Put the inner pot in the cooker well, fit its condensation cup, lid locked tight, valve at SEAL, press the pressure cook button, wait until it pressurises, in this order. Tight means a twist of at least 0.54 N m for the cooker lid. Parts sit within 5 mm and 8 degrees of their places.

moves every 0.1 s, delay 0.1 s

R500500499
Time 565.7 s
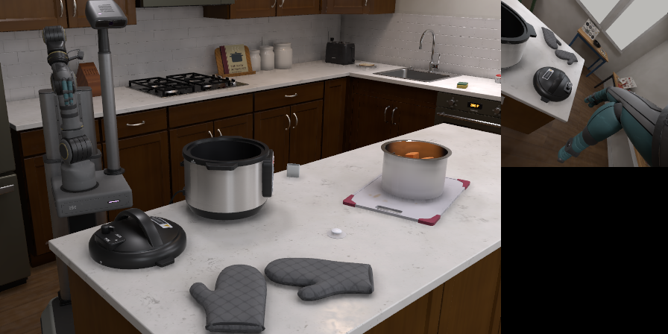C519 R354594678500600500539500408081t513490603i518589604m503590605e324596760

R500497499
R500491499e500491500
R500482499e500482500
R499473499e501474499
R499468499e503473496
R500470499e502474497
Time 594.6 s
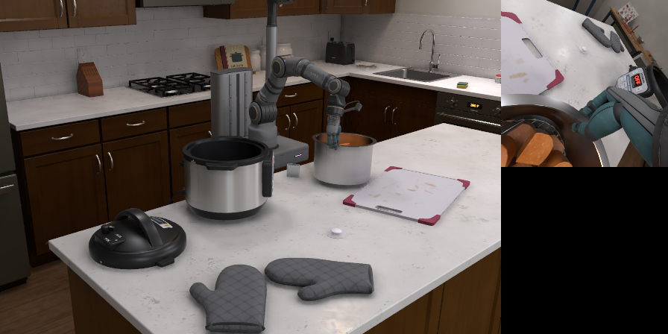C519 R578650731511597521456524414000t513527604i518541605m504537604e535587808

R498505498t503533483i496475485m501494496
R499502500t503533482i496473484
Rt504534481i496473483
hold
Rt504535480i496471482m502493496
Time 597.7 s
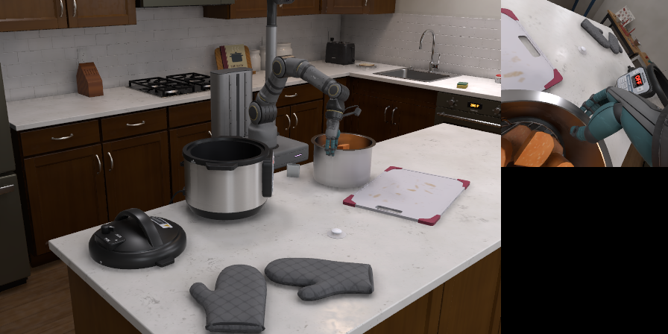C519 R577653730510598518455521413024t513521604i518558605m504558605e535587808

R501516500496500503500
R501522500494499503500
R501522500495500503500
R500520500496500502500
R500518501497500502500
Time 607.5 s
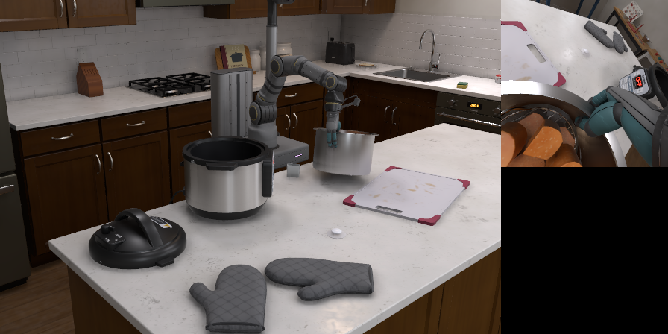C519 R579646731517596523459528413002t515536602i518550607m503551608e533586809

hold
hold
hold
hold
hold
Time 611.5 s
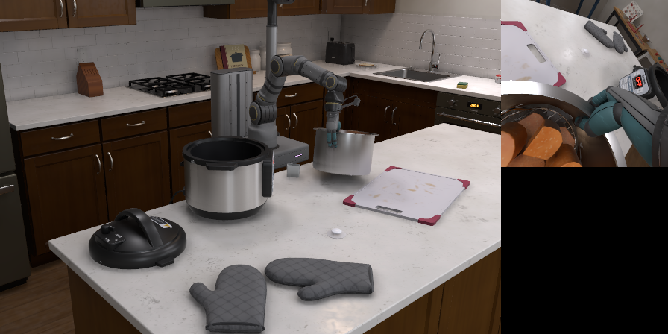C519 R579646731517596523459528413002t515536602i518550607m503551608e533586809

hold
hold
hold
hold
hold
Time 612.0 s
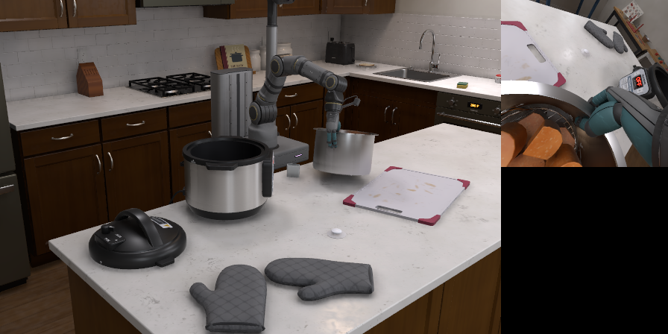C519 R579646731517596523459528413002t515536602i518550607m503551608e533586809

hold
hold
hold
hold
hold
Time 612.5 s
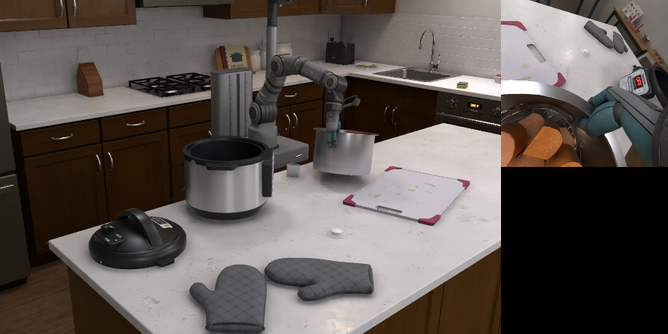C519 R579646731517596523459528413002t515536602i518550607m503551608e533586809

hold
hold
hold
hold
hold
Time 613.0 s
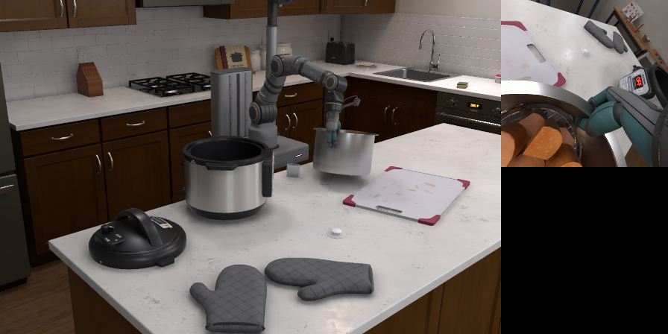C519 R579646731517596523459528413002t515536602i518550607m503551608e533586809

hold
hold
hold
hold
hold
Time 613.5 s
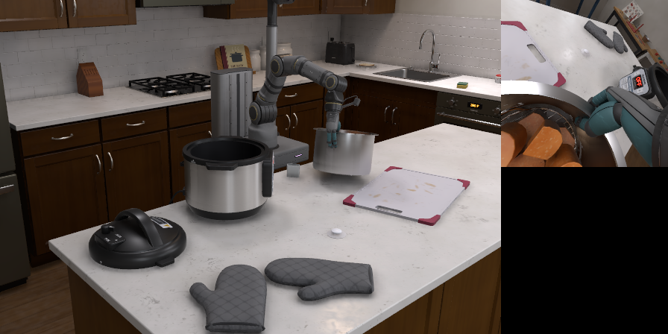C519 R579646731517596523459528413002t515536602i518550607m503551608e533586809

hold
hold
hold
hold
hold
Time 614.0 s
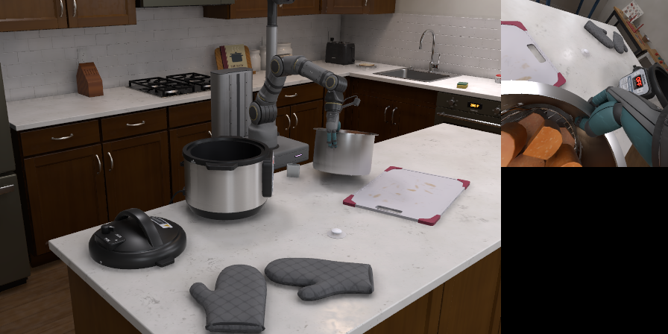C519 R579646731517596523459528413002t515536602i518550607m503551608e533586809

hold
hold
hold
hold
hold
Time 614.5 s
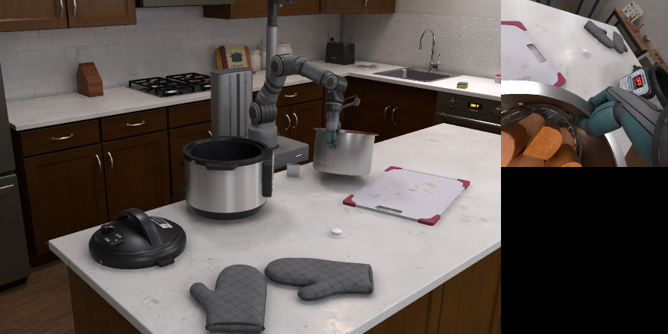C519 R579646731517596523459528413002t515536602i518550607m503551608e533586809

hold
hold
hold
hold
hold
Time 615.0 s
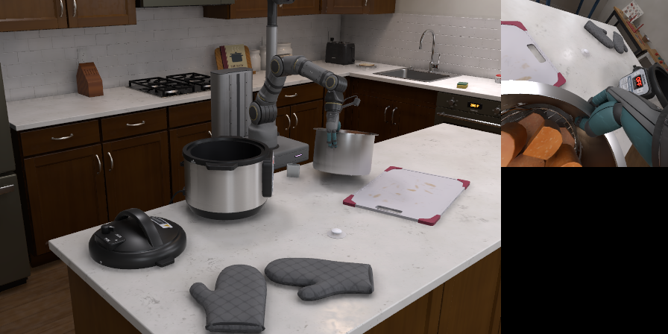C519 R579646731517596523459528413002t515536602i518550607m503551608e533586809

hold
hold
hold
R497482500507501497500
R497471500
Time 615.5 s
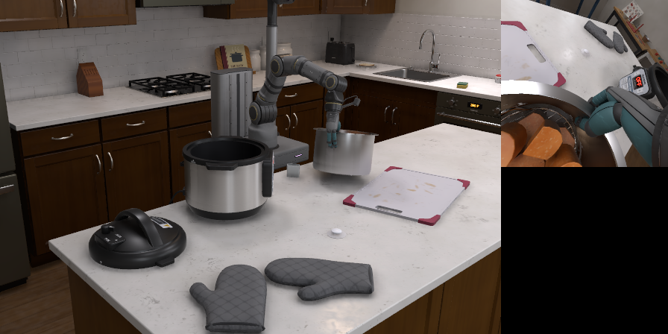C519 R579646731517596523459528413002t515536602i518550607m503551608e533586809

R496461499
R494459501
R491459501
R488459502
R484458504
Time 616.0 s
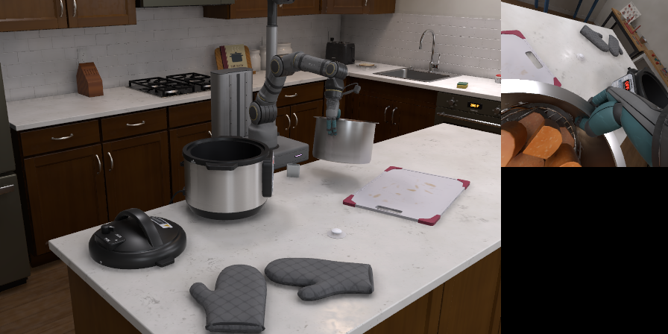C519 R577632731516596523458528414002t515537602i518551607m503552609e533586809

R481458506
R478459508
R476459508
R475459508
R475459508
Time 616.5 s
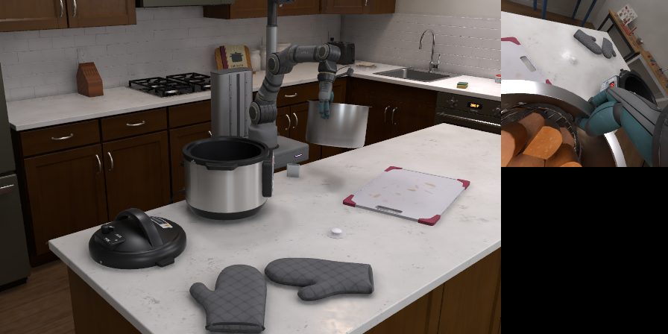C519 R570617733516596523458528414002t515537602i518551607m503552609e530584810

R476459508
R476459508
R475459509
R475460509
R475460509
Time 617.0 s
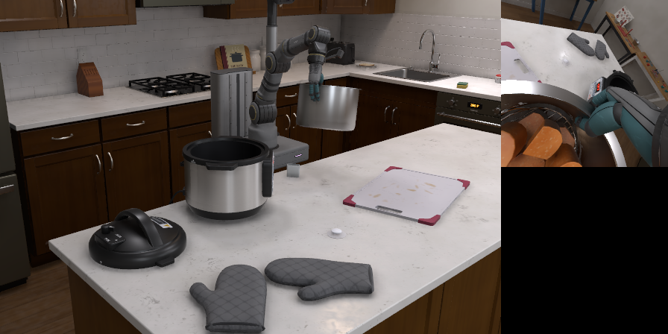C519 R560601735516596523458528413002t515537602i518551607m503552609e528583811

R477463509
R483474508
R489486507
hold
hold
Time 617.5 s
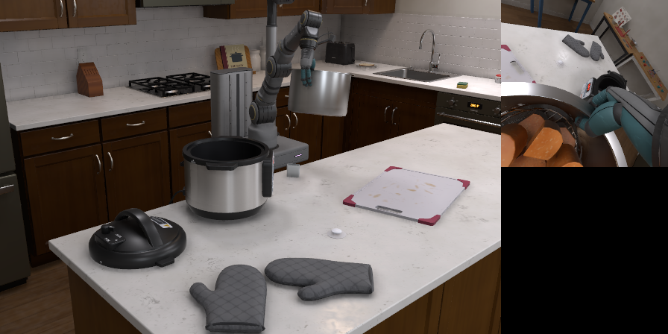C519 R554590736516596523458528414002t515537602i518550607m503552609e529587805

R497499506
hold
hold
hold
hold
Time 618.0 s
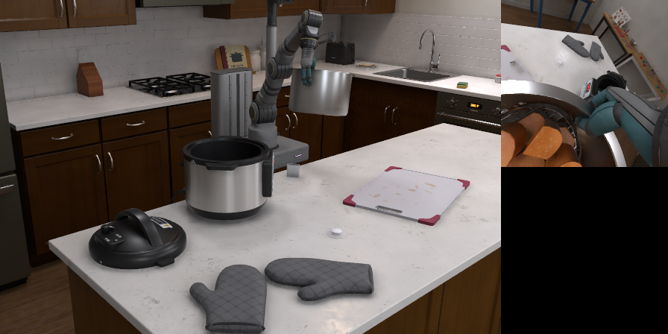C519 R554589736516596523458528414002t515537602i518551607m503552609e530588803

hold
hold
hold
hold
hold
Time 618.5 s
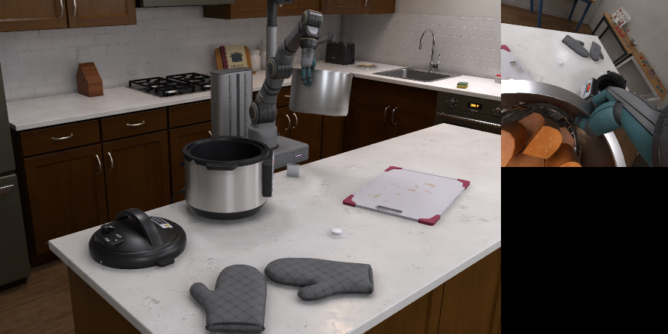C519 R554589736516596523458528414002t515537602i518551607m503552609e530588803

hold
hold
hold
hold
hold
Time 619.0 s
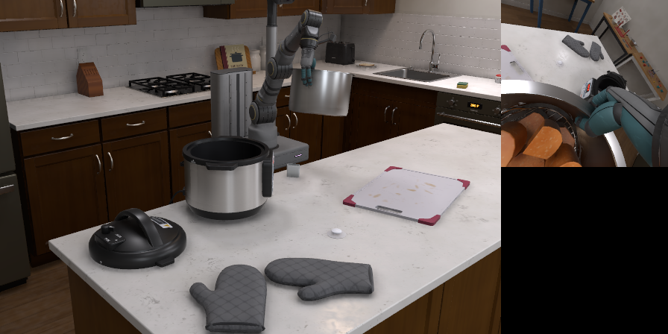C519 R554589736516596523458528414002t515537602i518551607m503552609e530588803

hold
hold
B500498500
B500491500
B500481500
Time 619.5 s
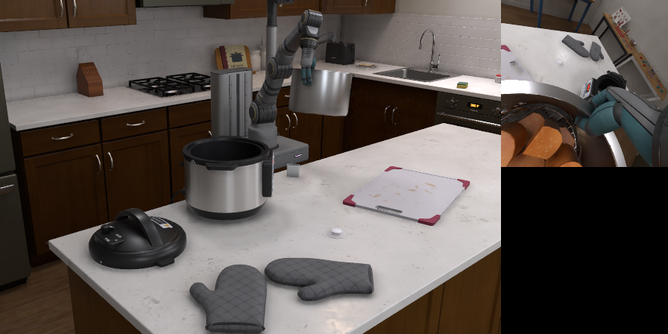C519 R554589736516596523458528414002t515537602i518551607m503552609e530588803

B501472500
B501463499
R495503505 B501455499
R495503506508500494500 B501447500
R494502506509500494500 B501441500
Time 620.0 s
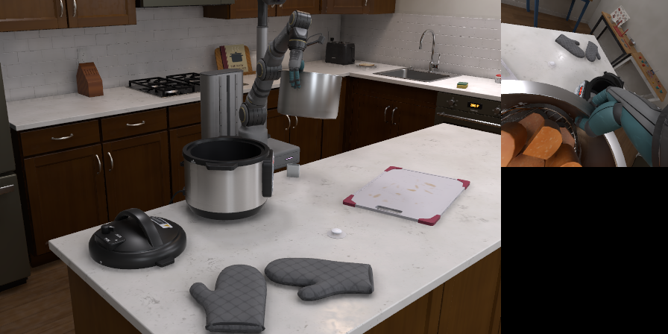C519 R541590724516596523458528414002t515537602i518551607m503552609e518588793

B501435499
R495500505508500495500 B501431499
B502428499
B502426500
B502425500
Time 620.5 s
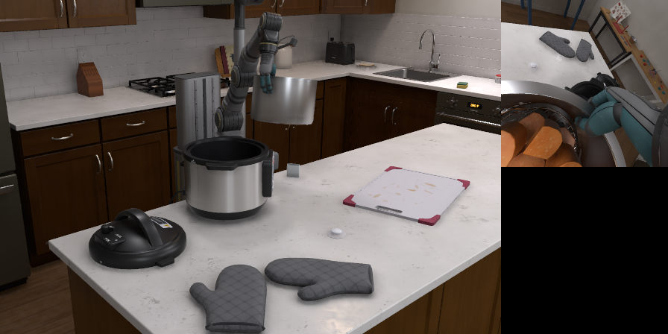C519 R515590701518595526458531415002t515537602i518551607m502552609e494590768

B501426499
R496501508507500495500 B501429499
R496501508508500495500 B501432499
Re492489513 B502436500
R496502508508500495500e487479527 B502441500
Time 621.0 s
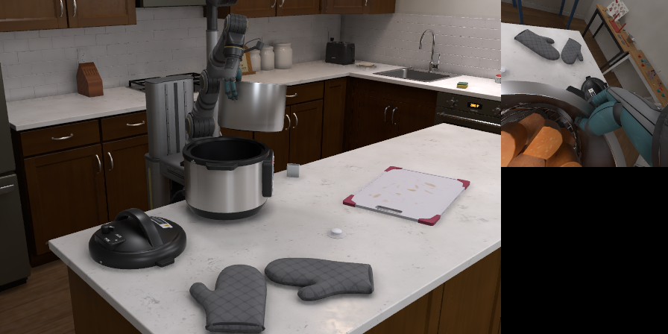C519 R487590676519595527458532415002t515537602i518551607m502552609e466591742

Re487480528 B501448500
R498502509508500495500e487480528 B501456499
Re487480528 B501465499
R497500511e489487521 B501474500
Re495507501 B500483500
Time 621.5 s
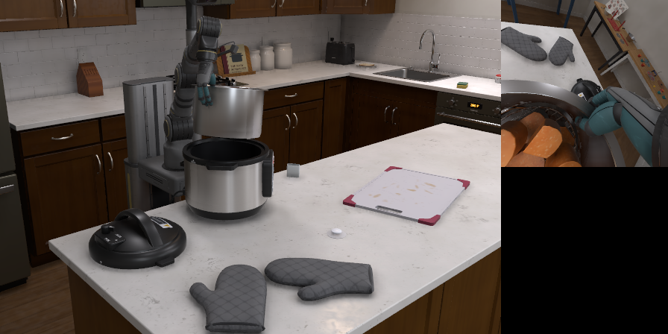C519 R469591661520594528459533415002t515537602i518551607m502552609e446584732

Re497512495 B500492500
Re497513495
Re497513495
Re497513495
Re497513494
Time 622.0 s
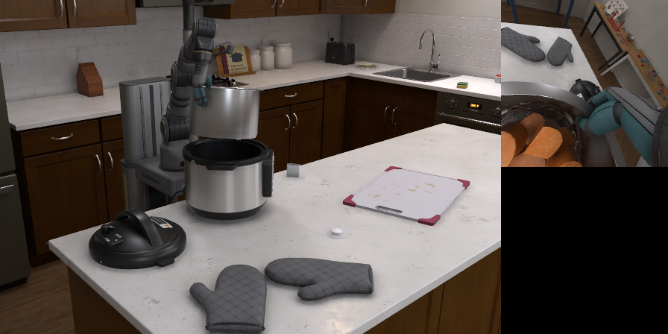C519 R467591659520594527459533415002t515537602i518551607m502553609e442582730

Re497513494
Re497513494
Re497513494
Re497513495
Re497513495
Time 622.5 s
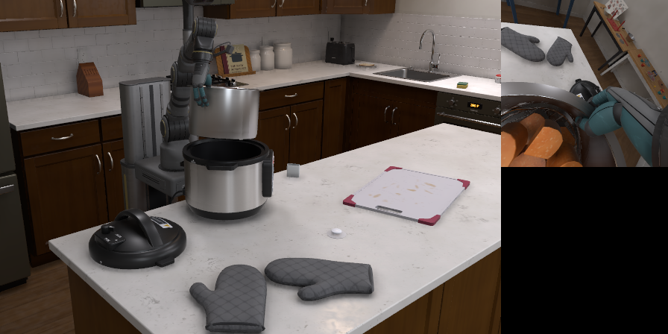C519 R467591659520594527459533415002t515537602i518551607m502553609e442582730

Re497512495
Re497512495
Re497512495
R498493500507500496500
hold
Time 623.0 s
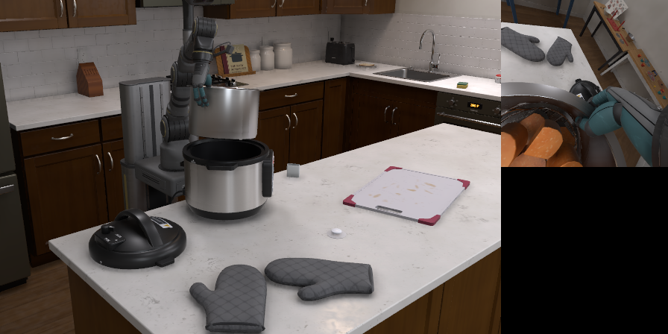C519 R467591659520594527459533415002t515537602i518551607m502553609e442582730

hold
hold
R496498509
hold
hold
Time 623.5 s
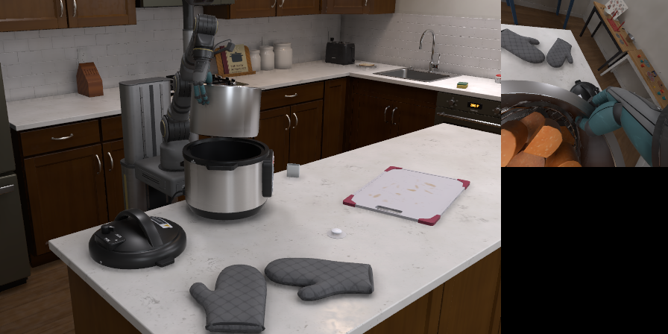C519 R468588657520594527459533415003t515537601i518552607m502553609e445590721

hold
R495501507
hold
hold
hold
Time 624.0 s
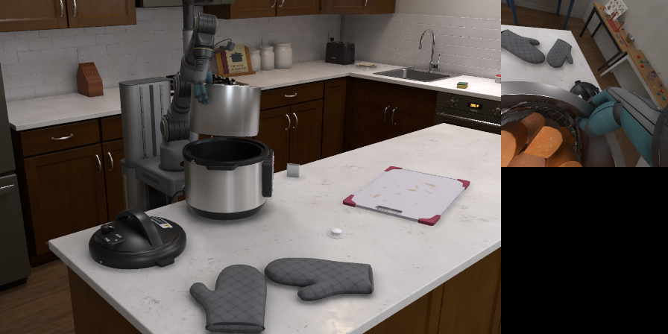C519 R468588658520594527459533415003t515537601i518552607m502553609e445590720

hold
hold
hold
hold
hold
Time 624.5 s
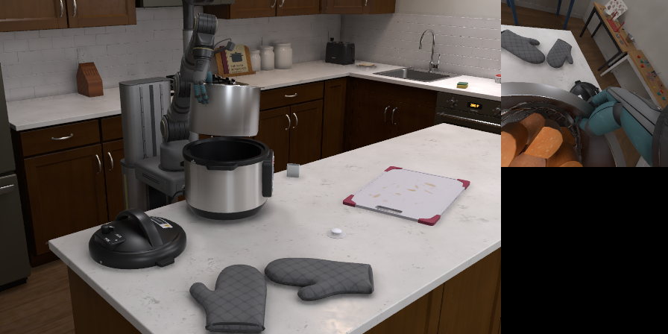C519 R468588658520594527459533415003t515537601i518552607m502553609e445590720

hold
hold
hold
hold
hold
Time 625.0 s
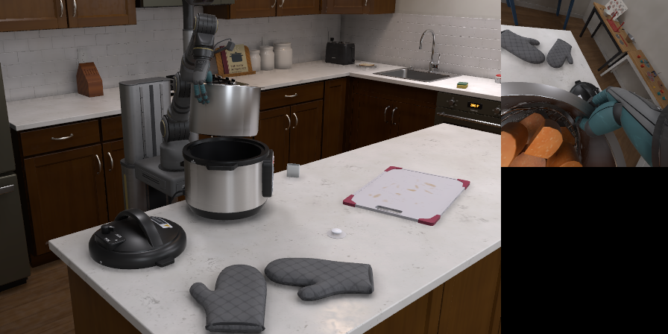C519 R468588658520594527459533415003t515537601i518552607m502553609e445590720

hold
hold
hold
hold
hold
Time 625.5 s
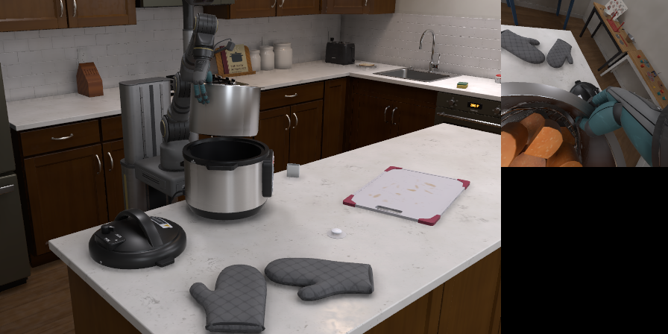C519 R468588658520594527459533415003t515537601i518552607m502553609e445590720

hold
hold
hold
hold
hold
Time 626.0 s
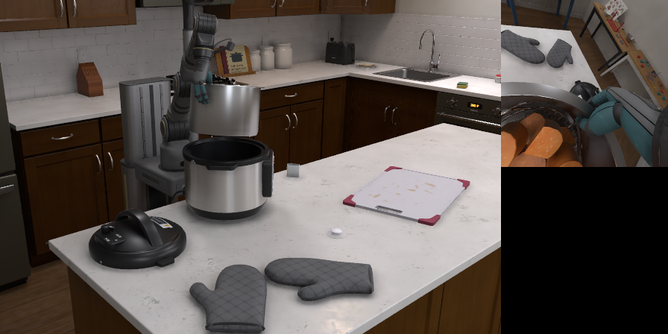C519 R468588658520594527459533415003t515537601i518552607m502553609e445590720

hold
hold
hold
hold
hold
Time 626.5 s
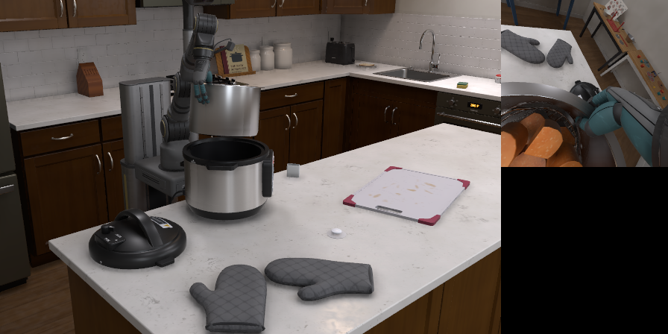C519 R468588658520594527459533415003t515537601i518552607m502553609e445590720

hold
hold
hold
hold
hold
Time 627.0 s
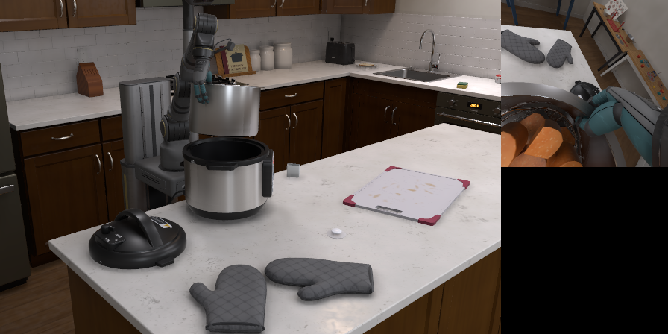C519 R468588658520594527459533415003t515537601i518552607m502553609e445590720

hold
hold
hold
hold
hold
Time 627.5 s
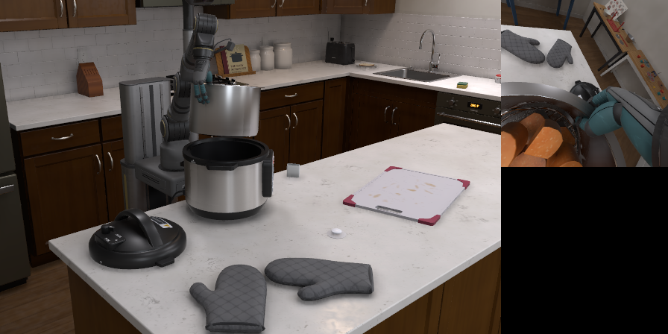C519 R468588658520594527459533415003t515537601i518552607m502553609e445590720

hold
hold
hold
hold
hold
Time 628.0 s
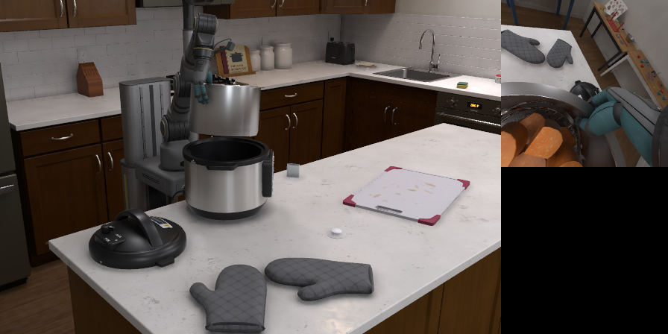C519 R468588658520594527459533415003t515537601i518552607m502553609e445590720

hold
hold
hold
hold
hold
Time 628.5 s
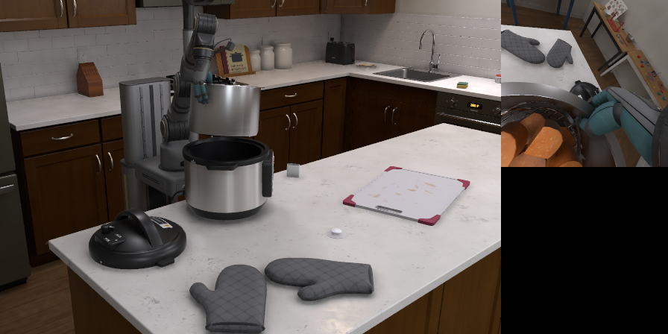C519 R468588658520594527459533415003t515537601i518552607m502553609e445590720

hold
hold
hold
hold
hold
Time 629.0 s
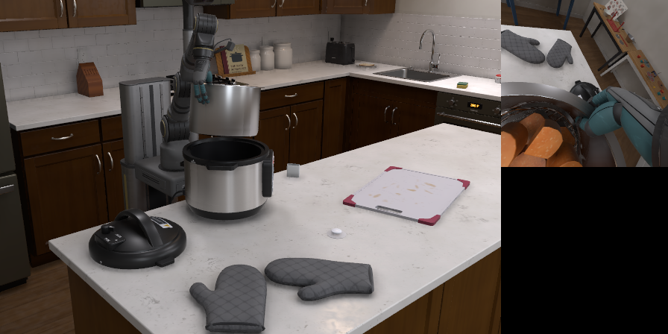C519 R468588658520594527459533415003t515537601i518552607m502553609e445590720

hold
hold
hold
hold
hold
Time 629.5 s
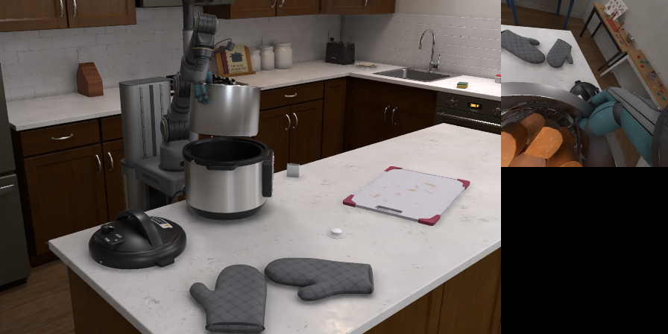C519 R468588658520594527459533415003t515537601i518552607m502553609e445590720

hold
hold
hold
hold
hold
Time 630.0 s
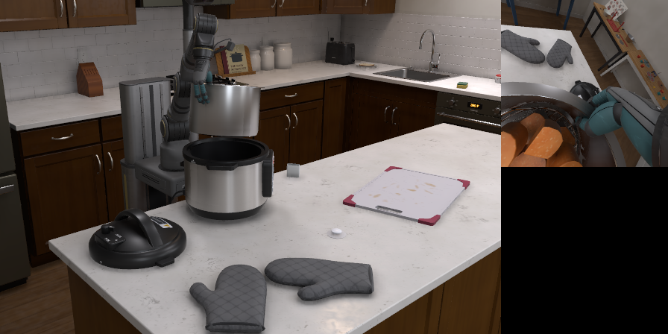C519 R468588658520594527459533415003t515537601i518552607m502553609e445590720

hold
hold
hold
hold
hold
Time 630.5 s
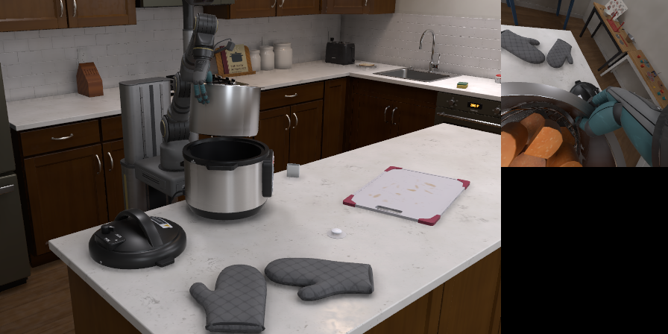C519 R468588658520594527459533415003t515537601i518552607m502553609e445590720

hold
hold
hold
hold
hold
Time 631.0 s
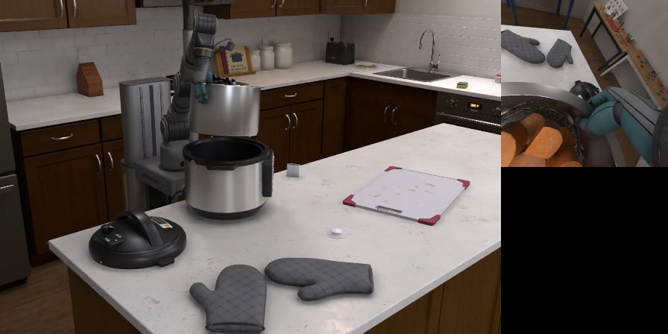C519 R468588658520594527459533415003t515537601i518552607m502553609e445590720

hold
hold
hold
hold
hold
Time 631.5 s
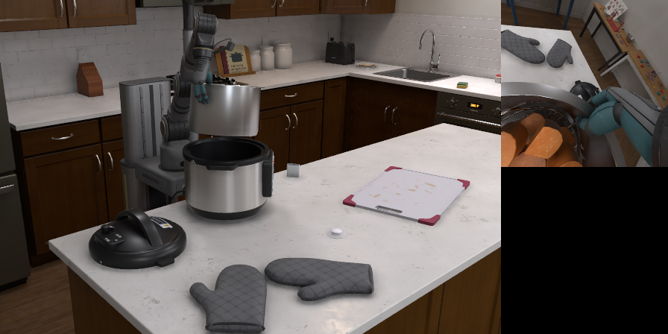C519 R468588658520594527459533415003t515537601i518552607m502553609e445590720

hold
hold
hold
hold
hold
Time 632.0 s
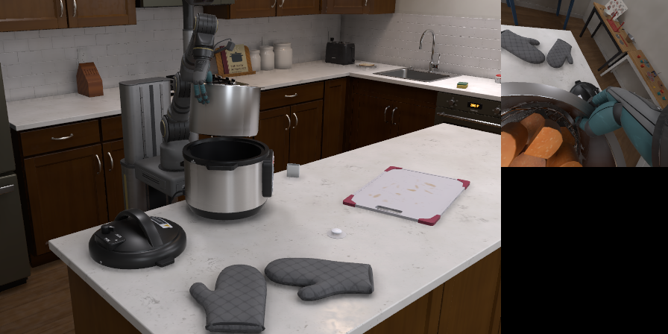C519 R468588658520594527459533415003t515537601i518552607m502553609e445590720

hold
hold
hold
hold
hold
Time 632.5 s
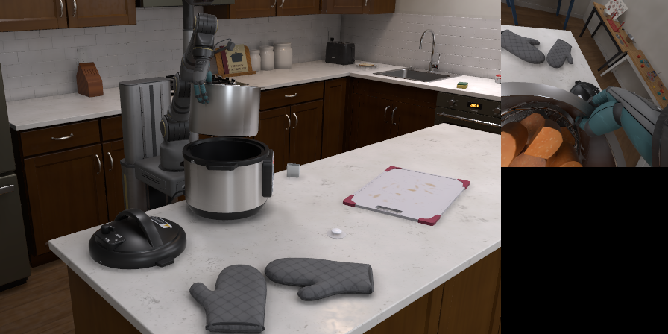C519 R468588658520594527459533415003t515537601i518552607m502553609e445590720

hold
hold
hold
hold
hold
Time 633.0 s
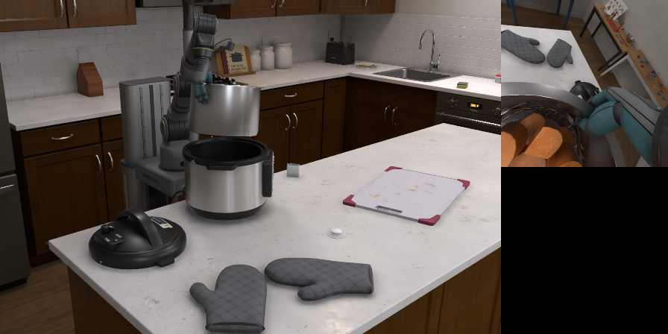C519 R468588658520594527459533415003t515537601i518552607m502553609e445590720

hold
hold
hold
hold
hold
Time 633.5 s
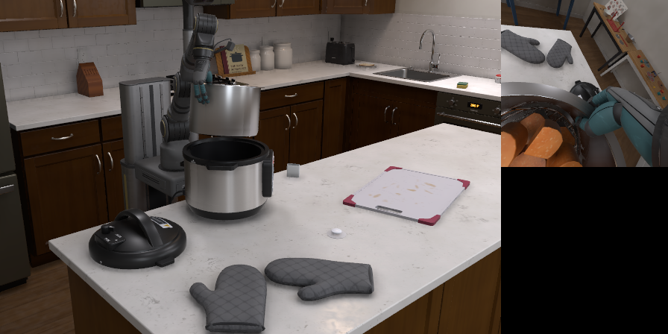C519 R468588658520594527459533415003t515537601i518552607m502553609e445590720

hold
hold
hold
hold
hold
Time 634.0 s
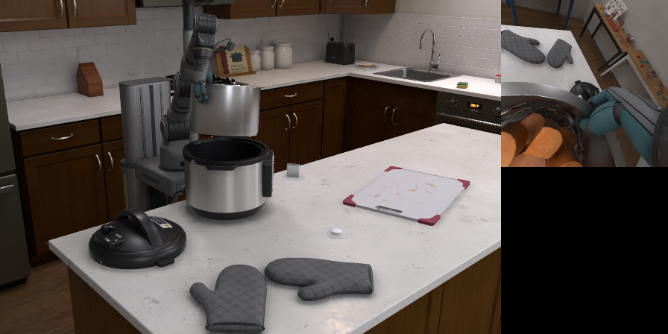C519 R468588658520594527459533415003t515537601i518552607m502553609e445590720

hold
hold
hold
hold
hold
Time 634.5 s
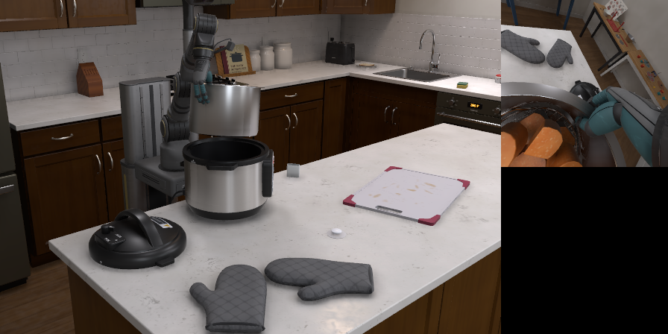C519 R468588658520594527459533415003t515537601i518552607m502553609e445590720

hold
hold
hold
hold
hold
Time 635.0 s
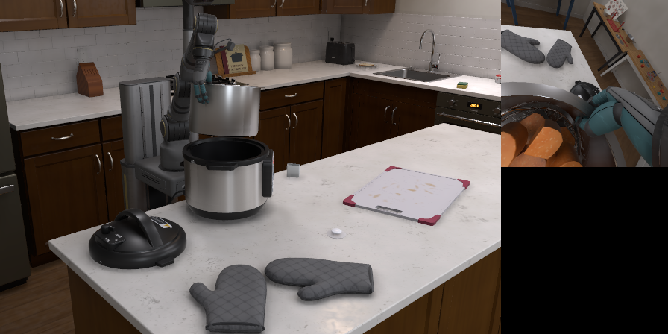C519 R468588658520594527459533415003t515537601i518552607m502553609e445590720

hold
hold
hold
hold
hold
